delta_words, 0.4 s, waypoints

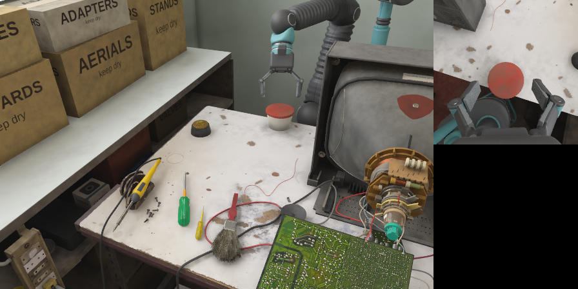R 177 494 999, -7 82 -57, -99 0 13, 96. Camera 591, -2 55 83, 100 4 0

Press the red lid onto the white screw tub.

R right 3 up 44 away 19 tipaway 0
